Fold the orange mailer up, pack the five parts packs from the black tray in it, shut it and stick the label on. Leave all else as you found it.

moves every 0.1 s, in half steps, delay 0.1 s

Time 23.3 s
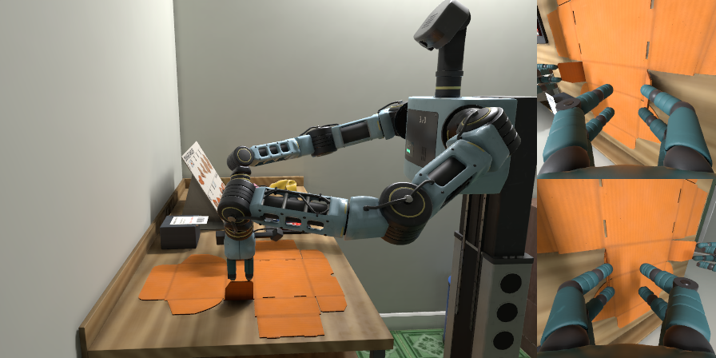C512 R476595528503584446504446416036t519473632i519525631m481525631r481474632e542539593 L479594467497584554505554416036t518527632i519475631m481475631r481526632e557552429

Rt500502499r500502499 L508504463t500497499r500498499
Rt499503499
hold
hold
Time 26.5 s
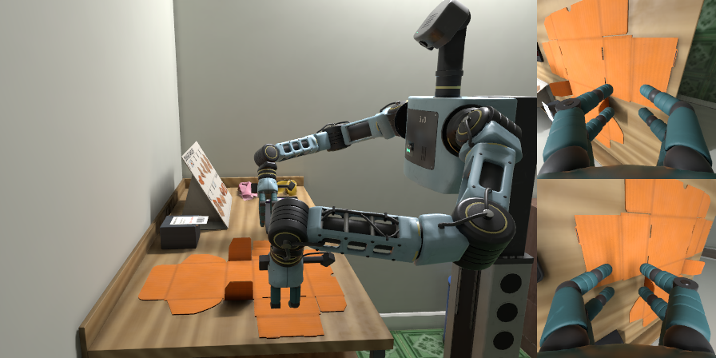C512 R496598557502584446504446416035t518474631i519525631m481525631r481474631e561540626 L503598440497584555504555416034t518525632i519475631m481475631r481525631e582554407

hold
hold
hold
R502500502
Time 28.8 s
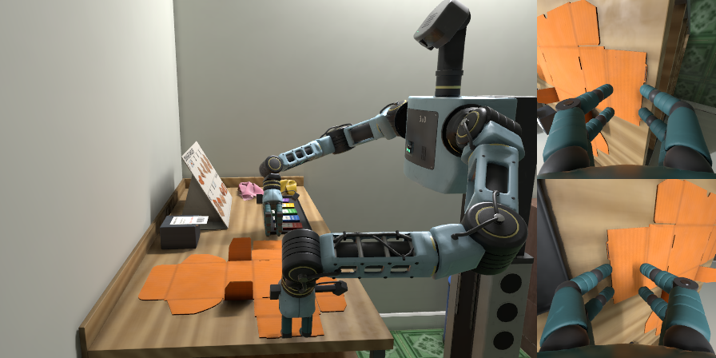C512 R500608563503584446504446416035t518474631i519525631m481525631r481474631e564542628 L507608435497584555505555416034t518525632i519475631m481475631r481525631e585555407

R504524494 L502522504
R503524488 L503522510
R503514484 L501514516
R503504484 L501504518
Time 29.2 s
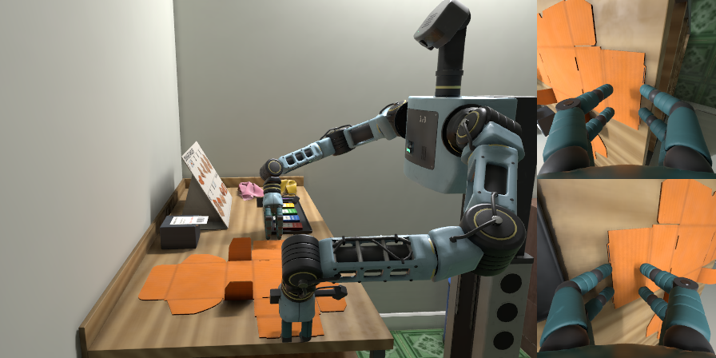C512 R500610562503584446504446416035t518474631i519525631m481525631r481474631e564544627 L507610435497584555505555416034t518525632i519475631m481475631r481525631e585556408

R503500488
R502498492 L501498510
R502498494t501501501 Lt500500499
R502496494r500501501 L500496506
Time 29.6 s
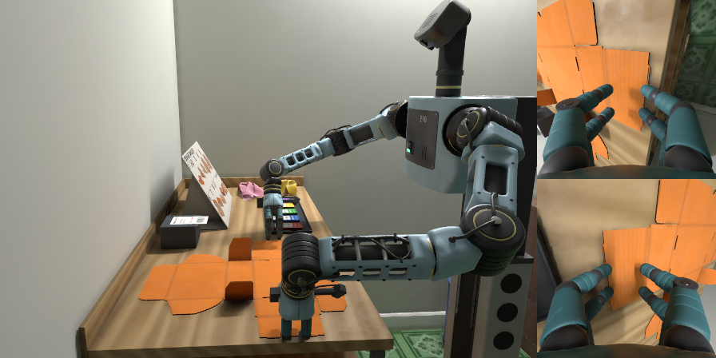C512 R500610561503584446504446416035t518474631i519525631m481525631r481473631e563544626 L507610437497584554505554416035t518526632i519475631m481475631r481526631e585557408

R502494494 L502494506
R504490494r500502500 L502490506
R504484496t500503500r500502500 L502484506t501498500
R504478496 L502478506
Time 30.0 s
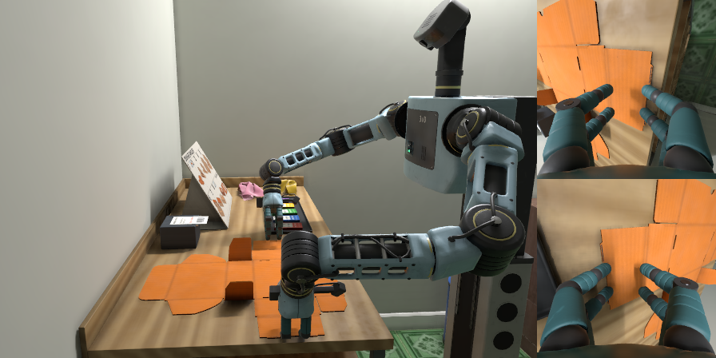C512 R500610560503584446504446416036t519472632i519525631m481525631r481472632e563544626 L507610437497584554505554416036t518527631i519475631m481475631r481528631e585556408

R504474494t500504499r500504499 L502474508i500505499m500505499r500495499
R503472492 L503472510t500494499i500510498m500510498r500490498
R503470488t500505498r500505499 L501470512
R503468482 L501466518i500506498m500506498
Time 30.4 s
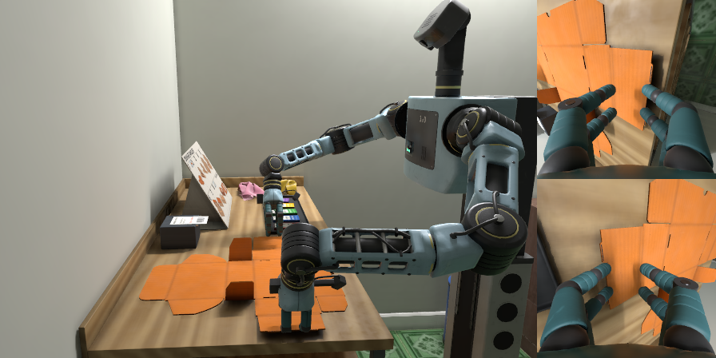C512 R500606560503584446504446416037t519472632i519525631m481525631r481472631e563543627 L507606438497584554505554416031t519527631i519480630m481480630r481527631e585555407

R503466478t499506499r500506499 L501464522t500496499i500501499m500501499r500493498
R502464472 L500464528t500498500i500497501m500497501r500495499
R504464468t499506499e488488495 L500466534t500499500i500496501m500496501r500496499
R504468462t500507499r500507499 L498468538t500498500i500495501m500495501
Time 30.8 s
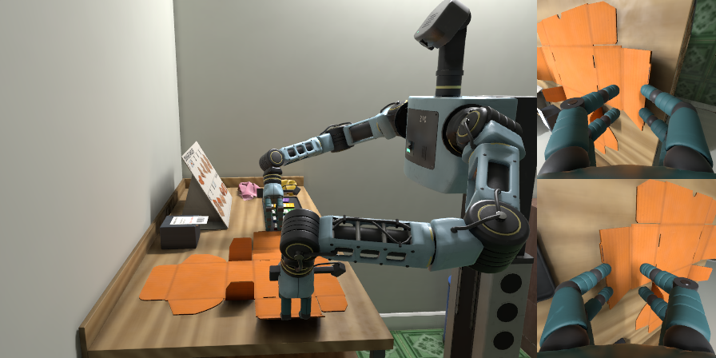C512 R500601558503585447504447415036t519473631i519525631m481525631r481472631e563541627 L507601440497585553505553416028t519526631i519482630m481482630r481527631e585554406

R505472458 L499472542i500495501m500495501r500496500
R505478456 L499478544
R505484456r500505500 L499484542
R504492466 L498492534i500499500m500499500
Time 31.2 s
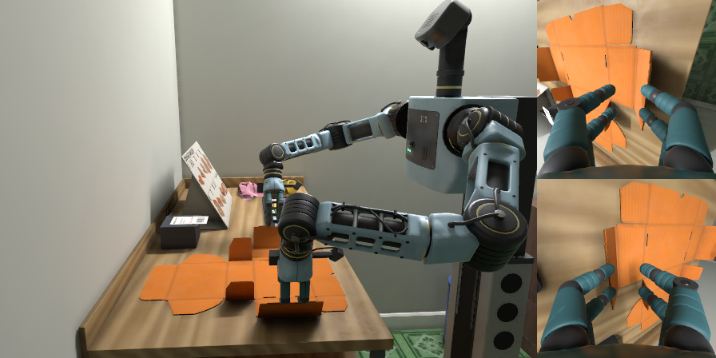C512 R500595553503585447505447415031t519478630i519525631m481525631r481478630e561539626 L507595445497585553505553415032t519525631i519478631m481478631r481526631e584554406

R505496480t500500501r500500501 L501498524
R514494499t500497501r500498501 L514494507t500501500i500499500m500499500
R531488512t500495501r500496501 L532488494r500501500
R565486510t500495501r500495501 L566486500502500500500t500502501
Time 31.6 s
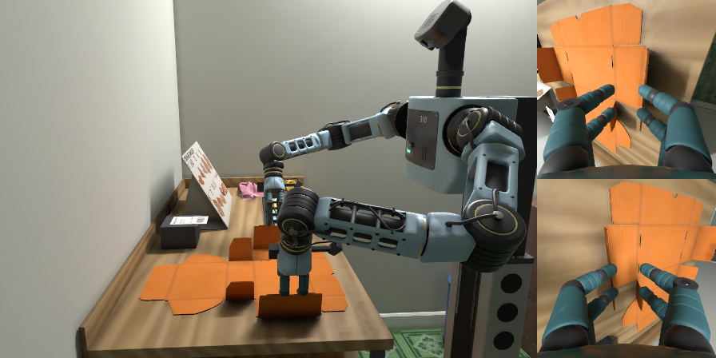C512 R501594550503584446505446416030t518479630i519525631m481525631r481480630e560539625 L507594448497584554505554416030t519523630i519477631m481477631r481523630e584554407

R596484500t500496501 L595484512t500502501i500498501m500498501r500502501
R619492487r500497500 L616492529i500498500m500498500e591446448
R623508476t500499500r500498500 L619506541e585440455
R602538466 L597538550i500499500m500499500r500501500
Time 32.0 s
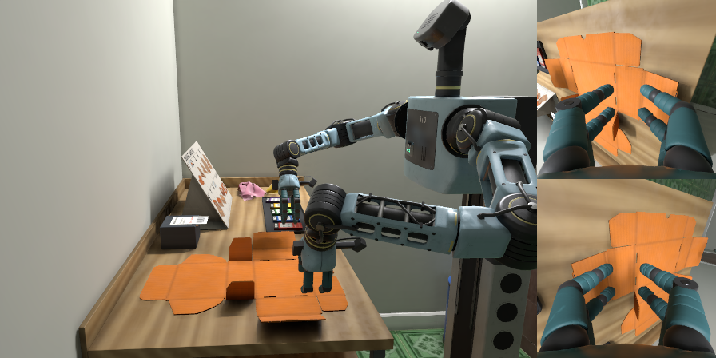C512 R515592550502584446505446416034t518475631i519525631m481525631r481475631e567538632 L520593449496584554505554416034t519525631i519475631m481475631r481525631e595550400

R576564459 L569564554
R546560465 L541560542
R523538479 L522538525
hold
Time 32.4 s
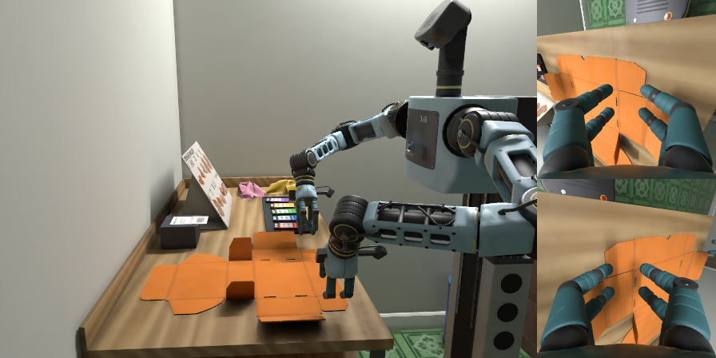C512 R526600544503584446504446416034t518475631i519525631m481525631r481475631e570539634 L531601456497584554505554416035t519526631i519475631m481475631r481525631e603546397

hold
hold
hold
hold
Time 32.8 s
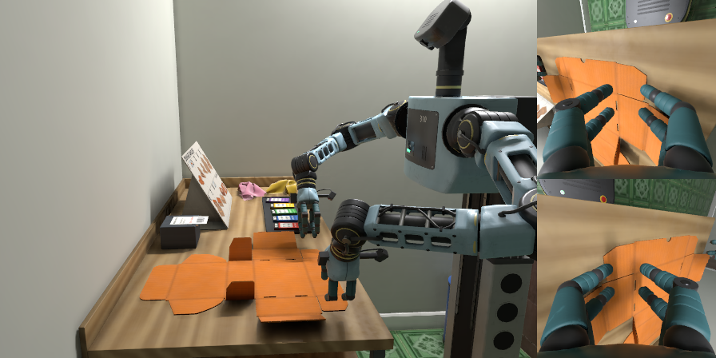C512 R527602543503584446504446416034t518475631i519525631m481525631r481475631e570540633 L532602457497584554505554416035t519526631i519475631m481475631r481526631e604546397

hold
hold
R500502502
hold
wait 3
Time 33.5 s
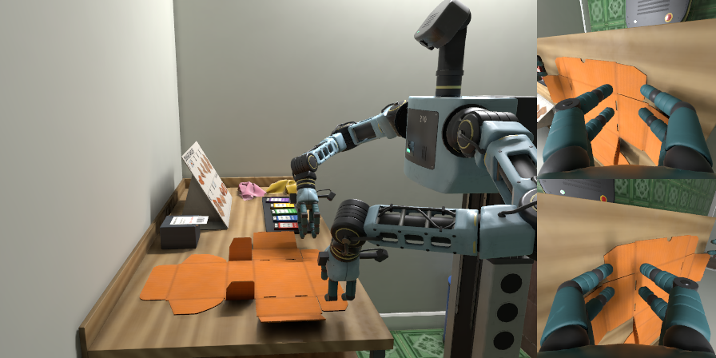C512 R526602543503584446504446416034t518475631i519525631m481525631r481475631e570541633 L532602457497584554505554416035t519526631i519475631m481475631r481526631e603547397

R504520502 L504522502
R504542502500498500500 L506542504500498500500
R504556500 L506556506
R504552494e491516489 L507552510
R505536486 L503536516
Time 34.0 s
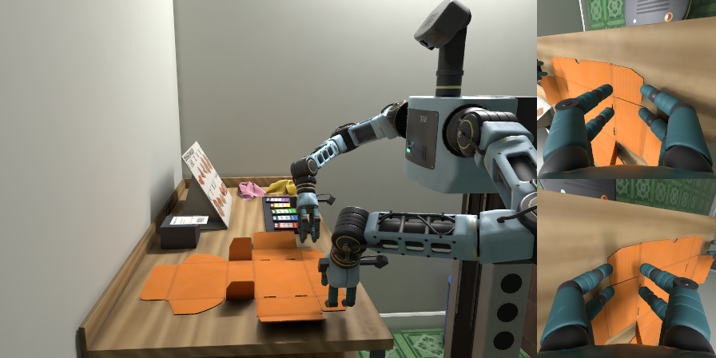C512 R527607544504584446505446416034t518475631i519525631m481525631r481475631e570542632 L532606457497584554505555416035t519526631i519475631m481475631r481526631e604549398

R503518480 L501518522
R503504482 L501504520
L501500516
R503500492
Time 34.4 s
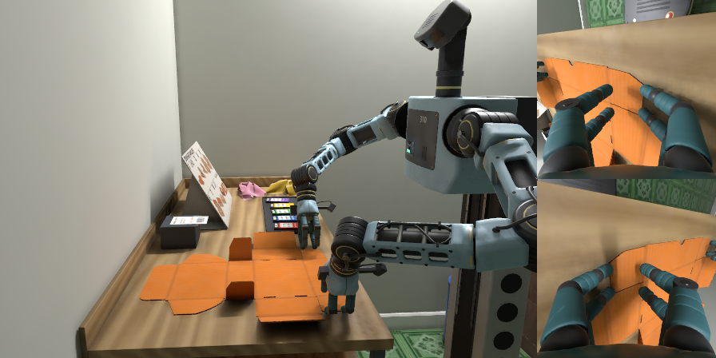C512 R527611541504584446505446416034t518475631i519525631m481525631r481475631e568544630 L532611460497584554505554416035t519525631i519475631m481475631r481525631e603552400

R503500492t500499500 L500498508
R502498494r500500501 L502496506
R502494494 L502494506t500498500r500498500
R502490494t500501501 L502490506
